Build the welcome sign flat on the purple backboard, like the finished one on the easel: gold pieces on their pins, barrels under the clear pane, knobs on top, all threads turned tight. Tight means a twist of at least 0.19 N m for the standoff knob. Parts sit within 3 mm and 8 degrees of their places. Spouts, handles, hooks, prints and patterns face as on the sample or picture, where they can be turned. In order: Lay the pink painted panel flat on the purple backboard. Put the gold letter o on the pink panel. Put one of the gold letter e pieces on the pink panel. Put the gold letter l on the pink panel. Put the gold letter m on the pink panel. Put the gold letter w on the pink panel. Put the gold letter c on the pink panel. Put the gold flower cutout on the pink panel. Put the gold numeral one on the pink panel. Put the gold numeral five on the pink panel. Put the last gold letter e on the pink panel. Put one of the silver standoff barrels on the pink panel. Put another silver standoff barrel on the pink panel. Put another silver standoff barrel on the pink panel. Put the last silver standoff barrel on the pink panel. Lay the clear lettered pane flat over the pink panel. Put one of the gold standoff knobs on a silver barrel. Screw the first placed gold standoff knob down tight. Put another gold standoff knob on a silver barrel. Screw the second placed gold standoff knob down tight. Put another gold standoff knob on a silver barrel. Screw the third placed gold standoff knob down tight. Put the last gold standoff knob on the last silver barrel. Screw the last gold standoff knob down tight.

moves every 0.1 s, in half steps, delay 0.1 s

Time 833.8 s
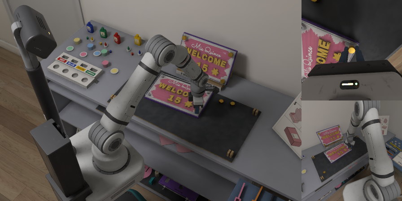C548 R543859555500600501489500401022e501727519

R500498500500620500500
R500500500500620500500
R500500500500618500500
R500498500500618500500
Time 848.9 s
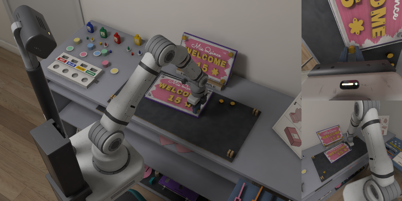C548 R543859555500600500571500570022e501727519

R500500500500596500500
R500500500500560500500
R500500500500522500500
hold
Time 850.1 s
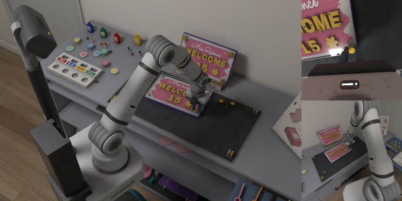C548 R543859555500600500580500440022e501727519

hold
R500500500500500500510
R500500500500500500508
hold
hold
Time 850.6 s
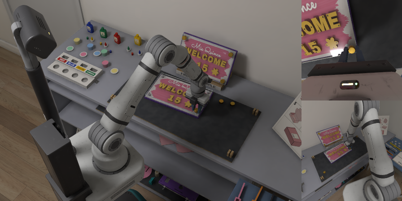C548 R543859555500600500579500438028e501727519

R500498500500492500500
R500498500500454500500
R500500500500414500500
R500500500501396501500
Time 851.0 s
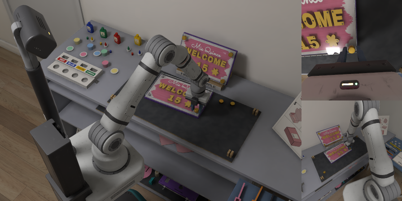C548 R543859555500600500591500459030e501727519

R500500500501394501500
R500498500500394500500
R499500499500392500500
R499500499500392500500
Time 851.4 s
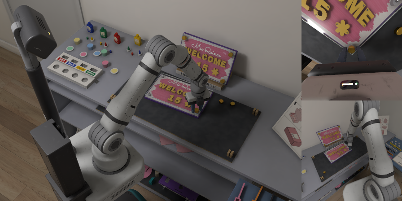C548 R543859555500600500593500537030e501727519

R500500500500392500500
R500498500500392500500
R500500500500392500500
R500500500500394500500
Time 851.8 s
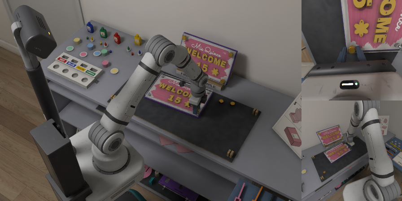C548 R543859555500600500537500593030e501727519

R500500500500394500500
R500498500500392500500
R500498500500398500470
R500500500500434500500
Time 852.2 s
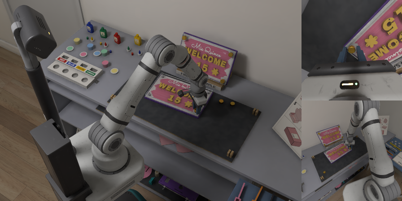C548 R543859555500600500458500591030e501727519

R500500500500478500500
R499500499500538500500
R500500500500590500500
R500500500500612500500
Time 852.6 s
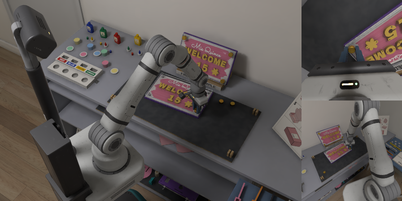C548 R543859555500600500460500592022e501727519

R500500500500614500500
R500500500500614500500
R499500501500608500500
R499500501500568500500
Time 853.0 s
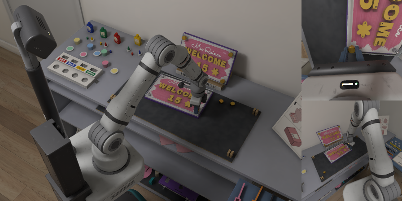C548 R543859555500600500543500590022e501727519

hold
hold
hold
R500500500500542500500
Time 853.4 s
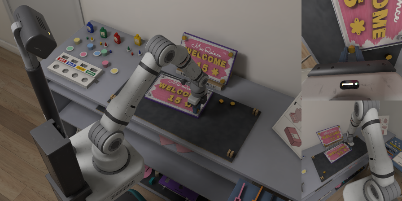C548 R543859555500600500560500580022e501727519

R500500500500586500500
R500500500500602500500
R500500500500596500500
R500500500500562500500
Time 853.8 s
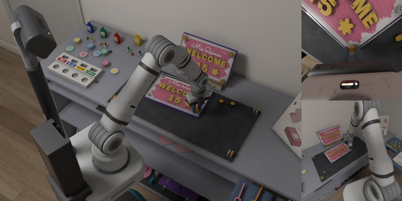C548 R543859555500600500595500532022e501727519

hold
hold
hold
R500500500500544500500
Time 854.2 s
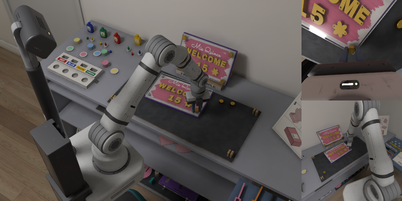C548 R543859555500600500599500514022e501727519

R500500500500588500500
R500500500500604500500
R500500500500598500500
R500500500501562499500
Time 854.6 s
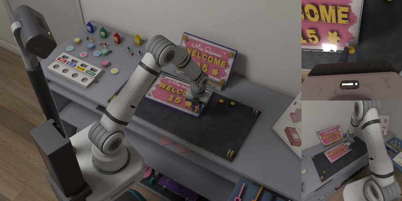C548 R543859555500600500590500456023e501727519

R500500500500524500500
hold
R500498500500502500500
R500498500500502500510
hold
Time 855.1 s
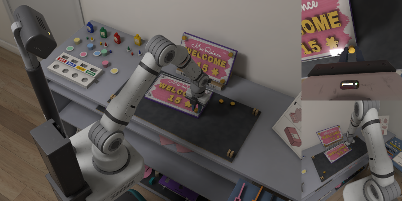C548 R543859555500600500580500440022e501727519

hold
hold
R500498500
R503488500
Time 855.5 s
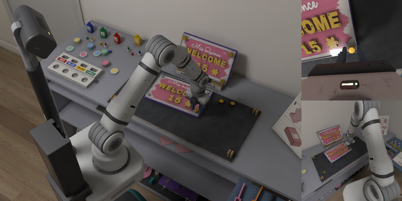C548 R543859555500600500580500440032e501727519

R507476502500496500504
R515472504500478500500
R528476509500456500500
R539482512500432500500
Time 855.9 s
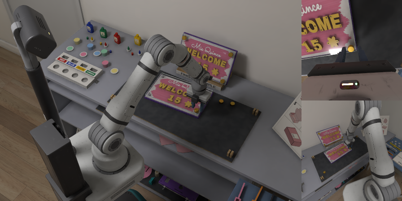C548 R545855556500600501584500446036e500725518

R548486515500414500500
R552490516500406500500
R556494518500402500500
R556496518500402500500
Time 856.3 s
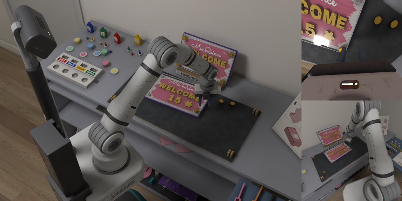C548 R555852559500600500600500503036e503728518

R556498518500404500500
R556498518501402499500
R556500518501402499500
R555500516500402500500
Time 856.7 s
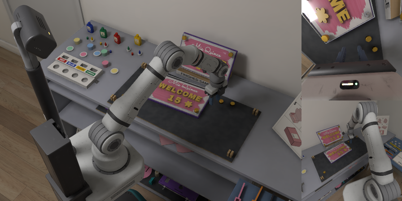C548 R567851563500600500572500569036e509735520

R555502516500402500500
R553504518500404500500
R552506516500404500500
R549508516500406500500
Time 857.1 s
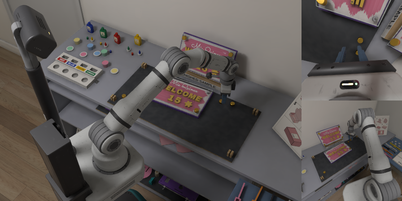C548 R580852567500600500507500600036e515745521

R545512515501412499500
R535516510501426499500
R527518508500444500500
R515520504500470500500
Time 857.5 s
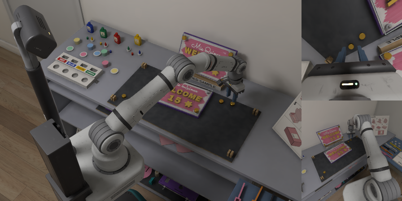C548 R589854570500600501445499584036e520755523

R507522502500490500500
R503514500
R500504500
hold
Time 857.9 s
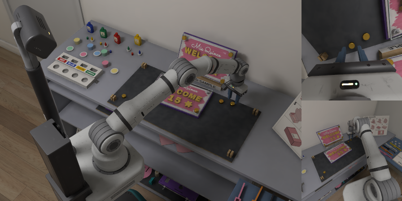C548 R592858570499600500434499575036e522761524

hold
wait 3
R500508500
R500520500
R500530500
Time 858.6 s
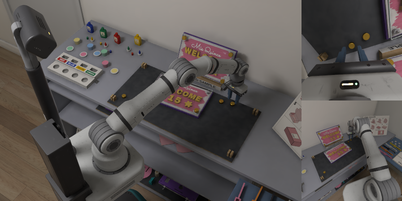C548 R592859571500600500434499575036e522761524

R500532500
R500524500
R500514500501500499477
R500506500
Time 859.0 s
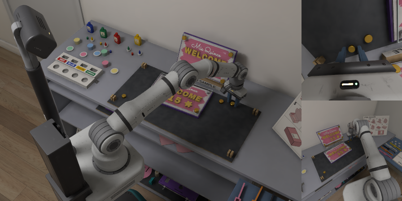C548 R592865571500600500434499575036e523765524

R499502499
hold
R500500500
hold
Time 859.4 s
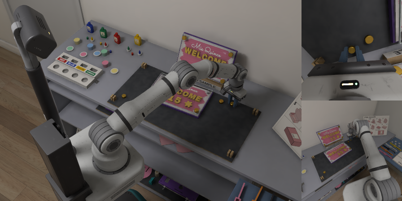C548 R592866570500600501434499575023e523765524

hold
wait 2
R500486500
R499470501500496500500
R493452504500484500500
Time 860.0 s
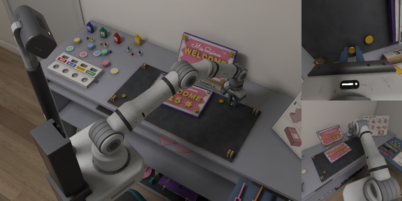C548 R592865571500600501434499575022e523764524

R483442508499466501500
R474448514499438501500
R469464519500414500500
R466478522500404500500
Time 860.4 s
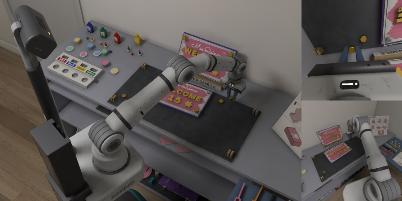C548 R588854572500600501416500555022e520757524

R466482522500400500500
R466486522500400500500
R463492522500400500500
R463494522500398500500
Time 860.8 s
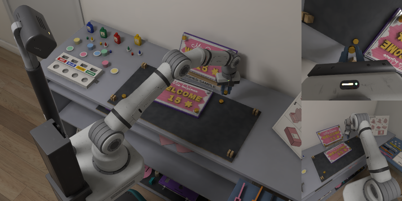C548 R581851577500600500401500483022e515751526

R464496521500398500500
R464498521500400500500
R466500522501400501500
R464502521501398501500
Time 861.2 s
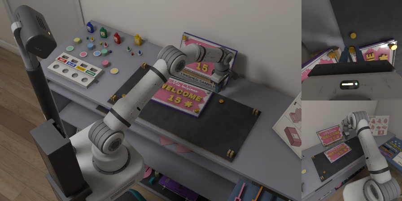C548 R573850582500600500441500420022e511747529

R467504521500400500500
R469506519500406500500
R473510518500414500500
R479516512500430500500
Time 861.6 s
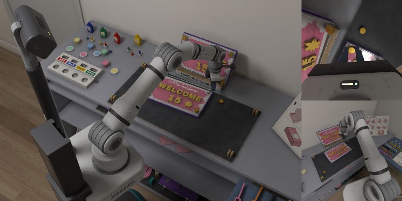C548 R566851587500600500511500401022e508746532

R483520508500448500500
R489522505501472501500
R497520503
R500512500
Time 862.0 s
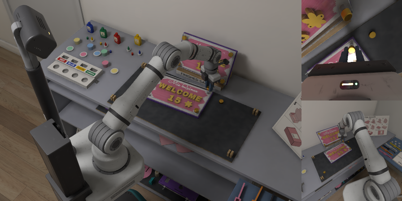C548 R562855589500600500549501413022e507747534

hold
hold
hold
R500500500499498499500
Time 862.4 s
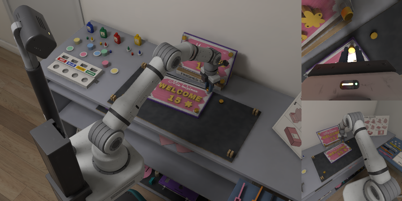C548 R562856589499600501549501413022e507748534

hold
hold
hold
R501500499
R500502497
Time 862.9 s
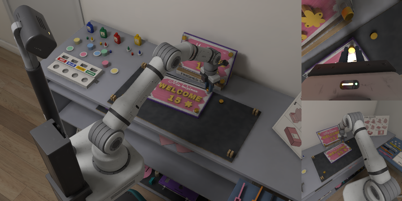C548 R562857589500600500550500413022e507748534

R499504499
R500506500
R500506500
R500506500
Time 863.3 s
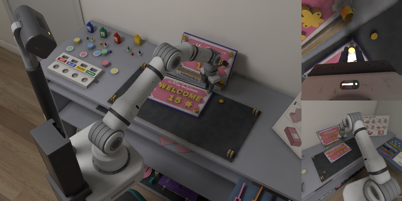C548 R562858589500600500550500413022e507749534

hold
hold
R500500500501550499500
R500500500501600499500
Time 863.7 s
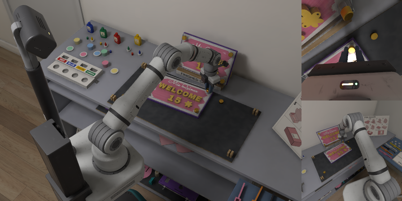C548 R562858589500600500546500411022e507749534

R500500500500618500500
R500500500501618501500
R500500500500618500500
R500500500500618500500
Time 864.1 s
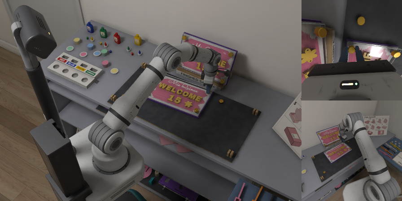C548 R562858589500600500460500408022e507749534

R500500500501618499500
R500500500500618500500
R500500500500618500500
R500500500500618500500
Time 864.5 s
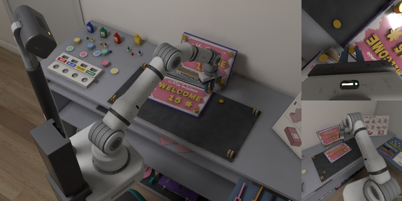C548 R562858589500600500404500473022e507749534

R500500500500618500500
R500500500500618500500
R500500500500618500500
R500500500500618500500
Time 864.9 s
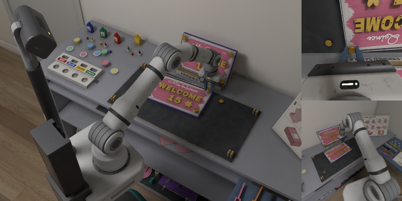C548 R562858589500600501419499558022e507749534

R500500500500618500500
R500500500500618500500
R500500500500618500500
R500500500500618500500
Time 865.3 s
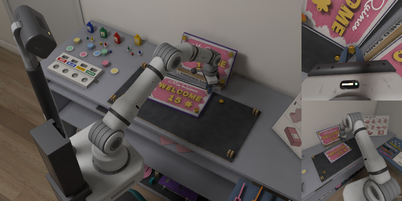C548 R562858589500600501494499600022e507749534

R500500500500618500500
R500500500500618500500
R500500500499618501500
R500500500499618501500
